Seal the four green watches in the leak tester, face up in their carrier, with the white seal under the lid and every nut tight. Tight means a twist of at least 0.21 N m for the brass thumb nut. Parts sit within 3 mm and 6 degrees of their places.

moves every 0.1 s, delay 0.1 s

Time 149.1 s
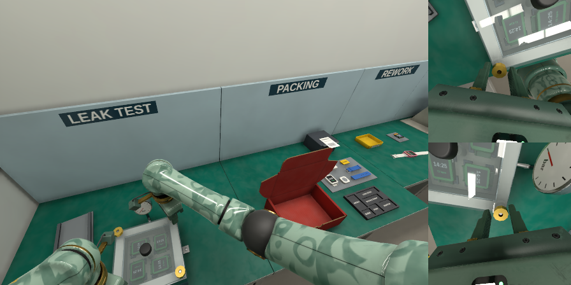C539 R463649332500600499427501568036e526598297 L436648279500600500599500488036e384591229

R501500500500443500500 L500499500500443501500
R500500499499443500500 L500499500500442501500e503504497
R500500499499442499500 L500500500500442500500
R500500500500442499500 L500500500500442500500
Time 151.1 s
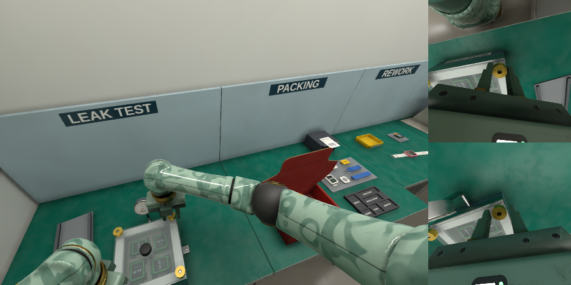C539 R463649332500600499596501528036e532589309 L436648279499600501402499519026e388596225

R501499501499442500500 L501500499500558500500e499498502
R501499500499442500500 L501500499500558500500
R500499499500444500500 L501500499500558500500
R500500499500453500500 L501500499500558500500
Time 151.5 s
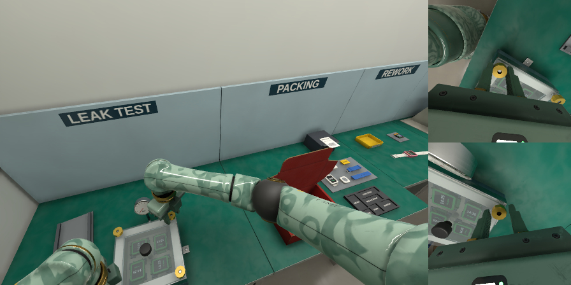C539 R463648332500600499544501590036e532587310 L436649279500600501448499586026e387595226

R500500500500464500500 L501500500500554500500e499498502
R500500500500480500500 L501500500500534500500
L501500500500513500500
hold
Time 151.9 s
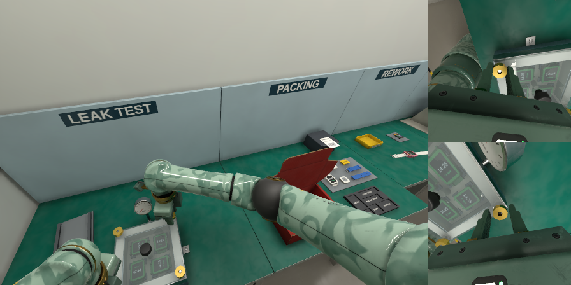C539 R463649332500600499501501600036e532587311 L436649279500600500507500600026e386594227

hold
R501499500500504500479 L501500500500523500500
R501499500500511500500 L501500500500546500500
R500500499500529500500 L501500500500557500500
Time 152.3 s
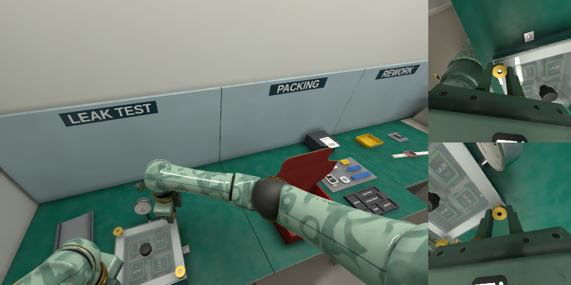C539 R463649332500600499506501600026e532587311 L436649279500600500529500596026e386593227

R500500499500547500500 L501500500500558500500e499498501
R500500499500556501500 L501500500500558500500
R500500499500557501500 L501500500500558500500
R500500499500557501500 L501500500500558500500
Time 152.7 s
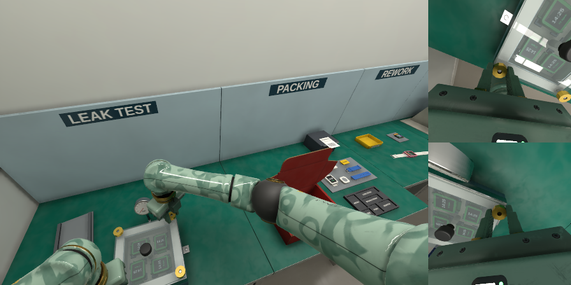C539 R463649332500600499566501575026e532588310 L436649279500600500590500543026e385592228

R500500500500558501500 L501500500500558500500e499498502
R500500500501558501500 L501500500500558500500
R501500500501558501500 L501500500500558500500
R501499500500557501500 L501500500500558500500
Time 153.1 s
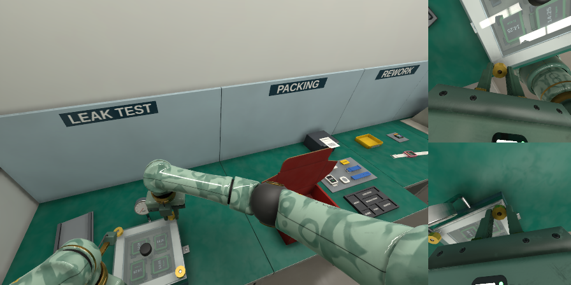C539 R463649332500600499600500502026e531589309 L436649279499600500592501462026e384591229

R501499500500558501500 L501500500500556500500e499499501
R501499500500558500500 L501500500500547500500
R502499500501558500500 L501500500500535500510
R502499500501558500500
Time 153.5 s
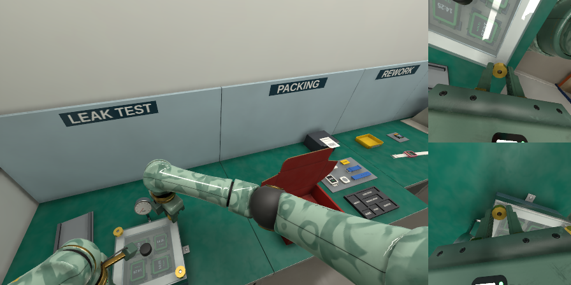C539 R463649332500600499568499427026e531590307 L436649279499600500543501410026e384590230

R502499499501558500500 L501499500500497500500
R502499499501557500500 L501499499500472500500
R502499499501558500500 L501499499500453500500
R502499499501558500500 L501499499500444500500
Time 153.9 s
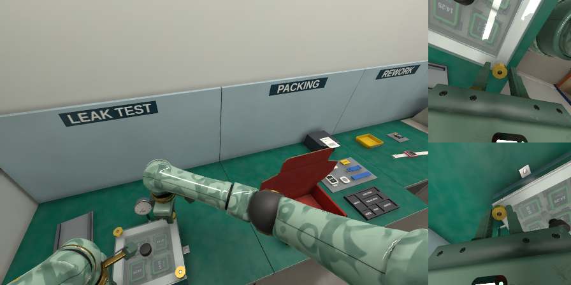C539 R463649332500600499492499400026e530592305 L436649279500600500558500418036e383589230

R502499498501557500500 L501499499500443500500e503505496
R502499498500557500500 L501500499500443500500
R502499498500557500500 L501499499500443501500
R502499497500558500500 L500499499500442501500
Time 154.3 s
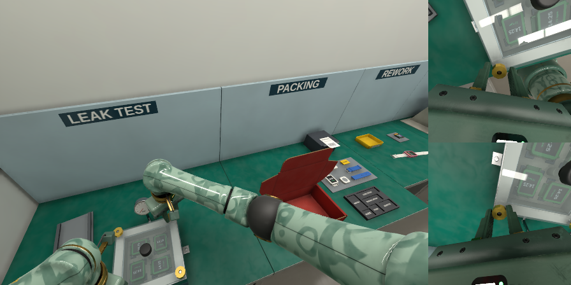C539 R463649332500600499420499439026e529593303 L436649279500600500599500487036e384591228

R502499497500558501500 L500499499500442500500
R501499497501558501500e499505494 L501500499500442500500e503505496
R501499497500557500500 L501499499500443501500
R501499497500557501500 L501499499500443501500
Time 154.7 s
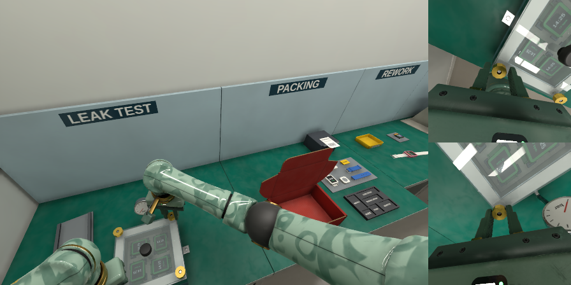C539 R463649332500600499402500519026e528596300 L436649279500600500576500565036e385592228

R500499497500556501500 L500499499500442500500
R500498497500547501500 L500500499500442500500e503505497
R500498497500535501510 L501500499500442500500
L501499499500443500500
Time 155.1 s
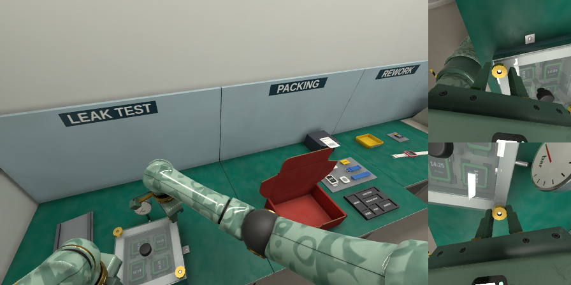C539 R464649332500600499439501580026e526597297 L436649279500600500502500600036e386593227

R500498498500497500500 L501499499500443500500
R500500500500472500500e504495508 L500500500500442500500e504504498
R500501501500453500500 L500500501499442500500
R500500500500444500500 L500500500499442500500
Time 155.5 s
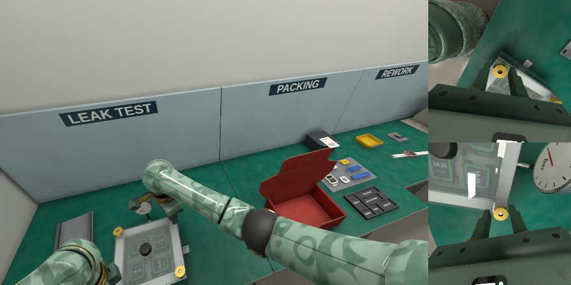C539 R463649332500600499427501568036e526598297 L436649279500600501427500569036e387595226

R500499499499443500500 L500499499500445501500e504504497
R500499499499442500500 L500499499500453501500
R501500500500442499500 L500500500500465500479
R501500500500442500500 L501500500500484500500
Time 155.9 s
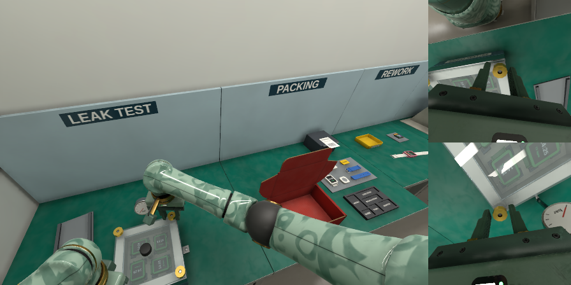C539 R463649332500600499400500491036e528595301 L436649279499600500400499502036e388597225

R500500500500443500500 L501500500500504500500
R500500500500442499500 L501500500500528499500
R501499500500443499500 L501500500500547499500
R501499500499442499500 L501500500500556500500
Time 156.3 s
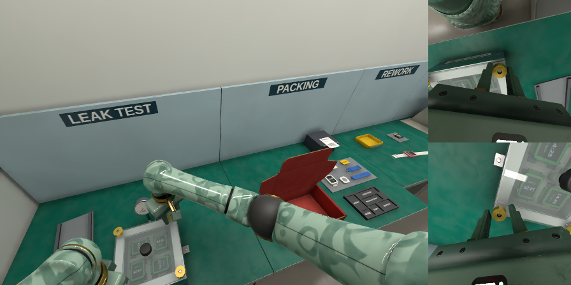C539 R463649332500600499440500420036e530594304 L436649279500600500402500520026e388596225

R500500500499443500500 L501500500500557500500e498499501
R500500500499443500500 L501500500500557500500
R501500500500446500500 L501500500500554500500
R501499500500465500500 L501500500500535499500
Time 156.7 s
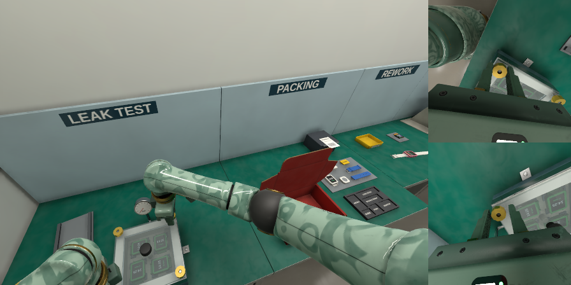C539 R463649332500600499518499402036e530592306 L436649279499600500448500585026e387595226

hold
R500500500500498500500 L501500500500502500500
R500500500
hold
hold
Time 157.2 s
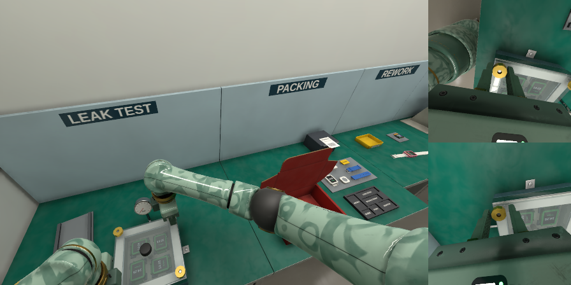C539 R463649332500600499538499407036e531591307 L436649279499600500467500594026e386594227

hold
R500500500500477500500 L501500500500523500500
R500500500500454499500 L501500500500546500500
R501500500500443499500 L501500500500557499500e499498501
R500499499500442500500 L501500500500558499500
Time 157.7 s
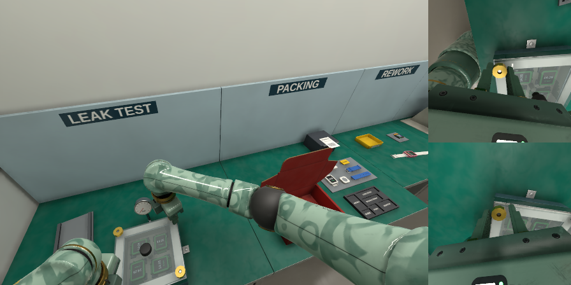C539 R463649332500600499572499431036e531590307 L436649279499600500508500600026e386594227

R501499500500442500500 L501500500500558500500
R501499501500442500500 L501500500500557500500
R501500500499442499500 L501500500500558500500
R500500500499442499500 L501500500500558499500e499499500
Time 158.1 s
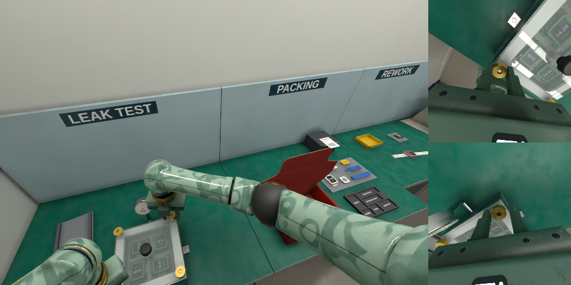C539 R463649332500600499600500508036e532589309 L436649279499600500579501561026e385592228

R500500500500442500500 L501500500500558499500
R501499500500443500500 L501500500500557499500
R501499500500442500500 L501500500501558499500
R500500500499444500500 L501500500501558499500
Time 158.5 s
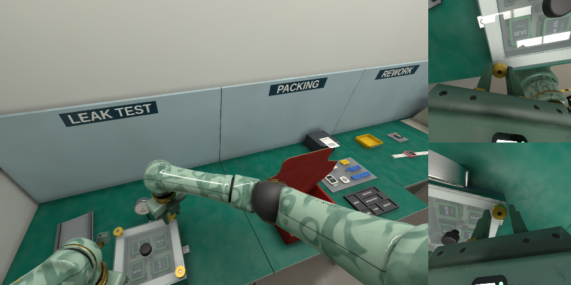C539 R463649332500600499561500579036e532588310 L436649279499600500598501482026e384591229

R500500500499453500500 L501500500500558500500
R500500500500465500479 L501500500500556500500
R501499500500484500500 L501500499500547500500e500500501
R501499499500503500500 L501500499500535499510
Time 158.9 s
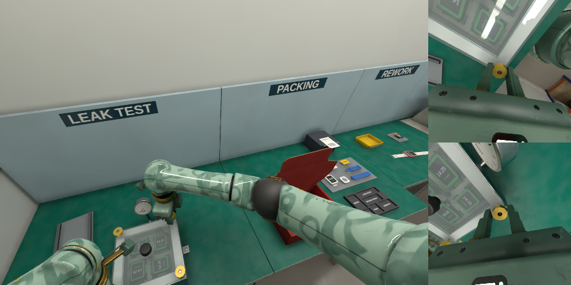C539 R463649332500600499505501600026e532587311 L436649279499600500554501416026e383589230

R500499499500528500500 L501500500500516499500
R500499499500547500500 L501500500500497500500
R500499499500557500500 L500499500500472500500
R500499499501558501500 L500499499500453500500
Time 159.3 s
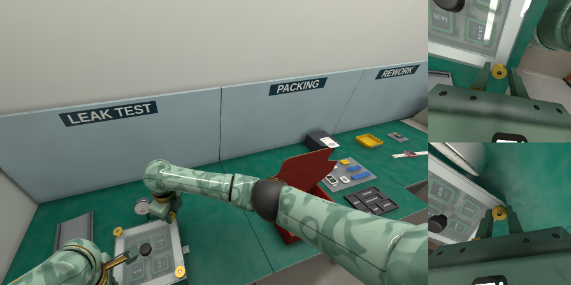C539 R463649332500600499548501587026e532587310 L436649279500600500542500409036e383589230

R500499499501558501500 L500499499500444500500
R500499500500558500500 L500500499500443501500e503505497
R501499500500558500500 L500500500499442500500
R501499500501557501500 L501500500500442500500
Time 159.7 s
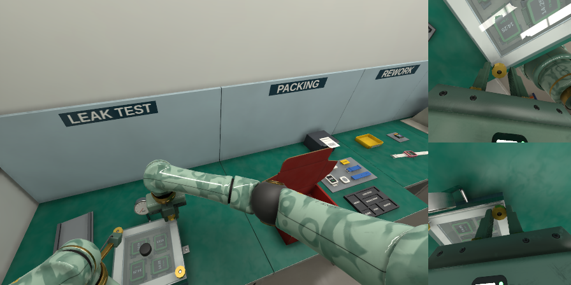C539 R463649332500600499598500522026e531588309 L436649279500600500594500467036e384590229

R501499500501557501500 L501499500500443500500
R501499500500558501500 L501499499500443501500e503504497
R501499500500558500500 L500499499500442501500
R502499500501558500500 L500500499500442500500
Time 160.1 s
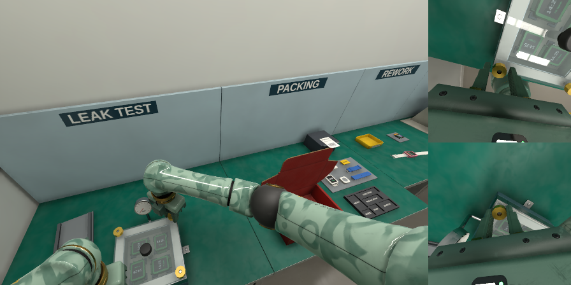C539 R463649332500600499582499443026e531590308 L436649279500600500588500548036e385592228

R502499499501558500500 L501500500500443500500
R502499499501558500500 L501499500500442500500e503505498
R502499499501557500500 L501499499500442500500
R502499499501557500500 L501499498499443500500
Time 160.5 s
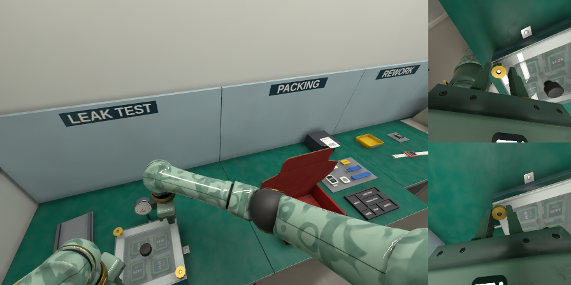C539 R463649332500600499512499401026e531591306 L436649279500600500523500597036e386593227

R502499498500558500500 L501499499499443501500
R502499498500558500500 L501499500500442501500e505505498
R502499498500557500500 L501500500500442501500
R502499498501558500500 L501500499500443500500
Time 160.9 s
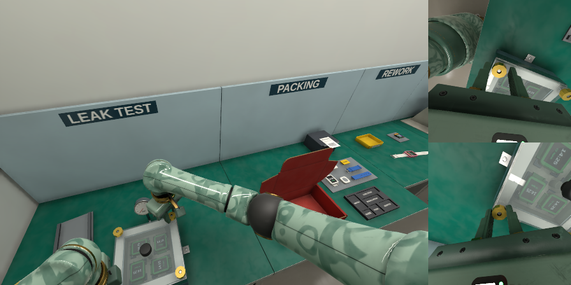C539 R463649332500600499435499424026e530593304 L436649279500600500443500582036e387595226

R502499497501558500500 L501499498500443500500
R502499497500558501500 L500499499500444500500e503504496
R501499497500557501500 L500499499500453500500
R501498497500558501500e497504494 L501499499500465500479
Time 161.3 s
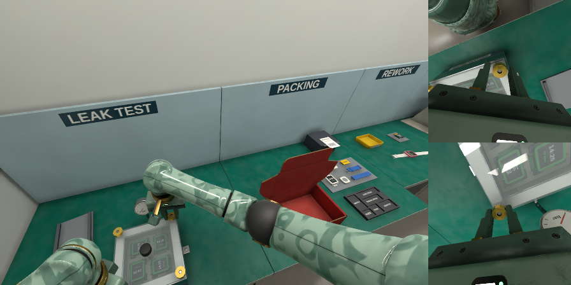C539 R463649332500600499400500498026e529595301 L436649279500600500401500516036e388596225

R501498497500558501500
R500498497500556501500 L501499499500503500500
R500498497500547501500 L501500499500528500500
R500498497500535501500 L501500499500543500500
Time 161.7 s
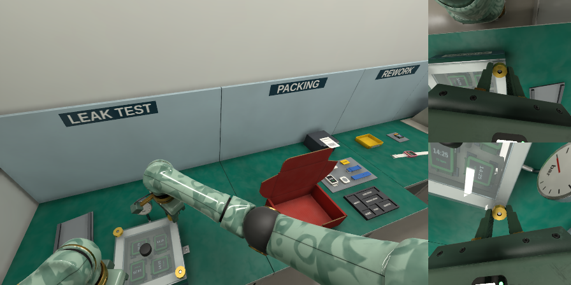C539 R464650332500600499430501571026e527597298 L436649279500600500400500502026e388597225

R500498497500520501500 L501500499500533500500
hold
hold
R499498498
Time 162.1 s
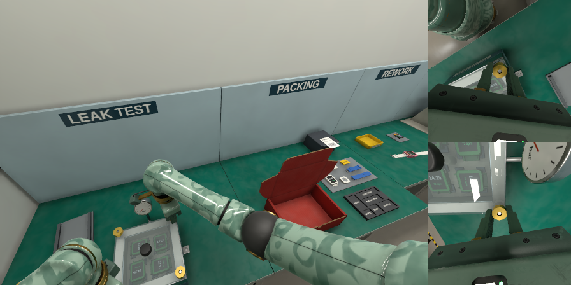C539 R464650332500600499450501586026e526598296 L436649279500600500408500539026e388596226

hold
hold
R500499499500500500500
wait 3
R500499498500495500510 L501500499501523500500
R499498498500488500500 L501500499501547500500
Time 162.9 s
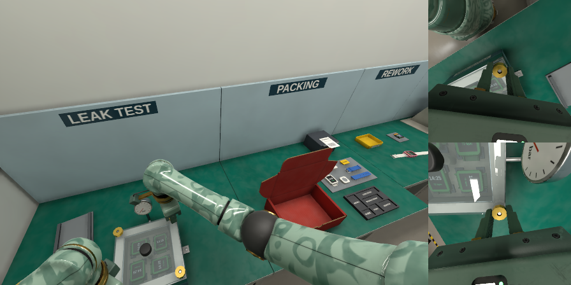C539 R464650332500600499450501586026e525598296 L436649279500600500409500541026e388596226

R499498498500471500500 L500500499500557500500
R500499499500454500500 L500500499500557500500
R501500500500445500500 L500500499500558500500e498498501
R501500500500443500500 L500500499500558500500
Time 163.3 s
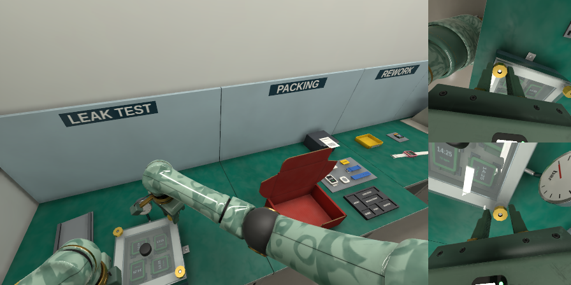C539 R463649332500600499415500552036e526597298 L436649279500600500467500594026e386594227

R500500500499443499500 L500500499500558500500
R500500500499443499500 L500500500500558500500
R500499500499443500500 L500500500500558500500
R501500499500443500500 L500500500500558500500e499498501
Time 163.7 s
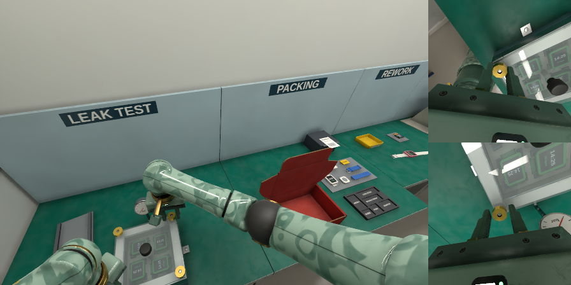C539 R463649332500600499404500473036e528595301 L436649279500600500548500588026e385593228

R501500500500443500500 L500500500500558500500
R500500501500443499500 L500500500500557500500
R500500500499443499500 L500500500500558500500
R500499499499443500500 L501500501500558499500
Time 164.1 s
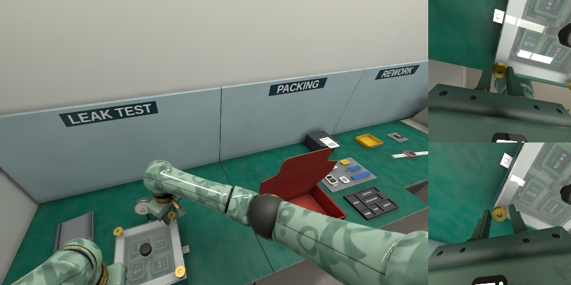C539 R463650332500600499454499411036e530593304 L436649279499600500597501524026e384591229

R501499500500443500500 L501500500500558499500
R501500500500443500500 L501500500500558499500e499499500
R500500500500443499500 L501500500500558499500
R500500500500443499500 L501500500500556499500
